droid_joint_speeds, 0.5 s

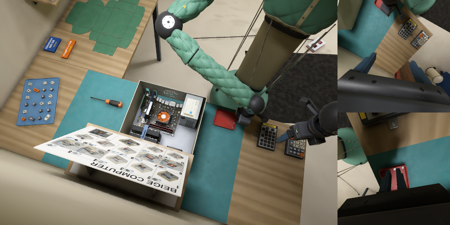R joints 72 19 -107 105 65 -74 -17, 599 85 72, 0 0 -100, 94 34 1, 14. L joints 97 57 -98 118 92 -86 -76, 694 254 402, 0 0 -100, -69 72 0, 93. Torso joints 915. Base. Camera 1112 17 1138, -28 -23 -93, -61 80 -1

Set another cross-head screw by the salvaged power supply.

[-0.02, 0.03, -0.02, -0.02, -0.03, 0.03, -0.03, 0.87, 0.00, 0.00, 0.00, 0.01, 0.00, 0.00, 0.01, 0.16, 0.000, 0.000, 0.000, 0.000]
